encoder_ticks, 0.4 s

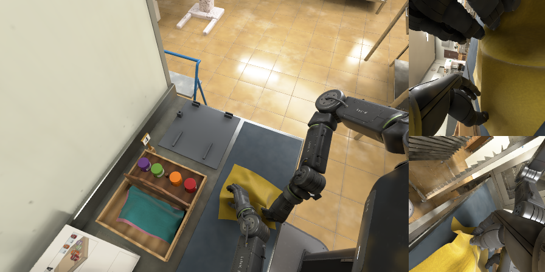R joints 50 43 -98 135 20 -51 2, 295 -4 59, 39 4 -92, -10 100 0, 0, tips 13 37 105, 18 46 107, 2 42 106, -11 38 103, -23 40 92. L joints 46 37 -90 113 1 -42 15, 439 3 28, 58 3 -81, -19 98 -10, 33, tips 13 -16 104, 18 -62 105, 4 -62 105, -10 -63 102, -24 -64 92. Torso joints 841. Base. Camera 391 239 857, 29 -44 -85, -86 -51 -3
2620,2533,927,3588,2274,1470,2070,0,13,37,105,18,46,107,2,42,106,-11,38,103,-23,40,92,2567,2469,1022,3339,2058,1568,2220,33,13,-16,104,18,-62,105,4,-62,105,-10,-63,102,-24,-64,92,841,0,0,2048

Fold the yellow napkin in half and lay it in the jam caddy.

2620,2533,927,3588,2274,1470,2070,0,15,57,96,16,31,100,4,35,103,-11,38,103,-23,40,92,2557,2466,1023,3328,2047,1576,2222,33,13,-16,104,18,-62,105,4,-62,105,-10,-64,102,-23,-65,92,841,0,0,2048
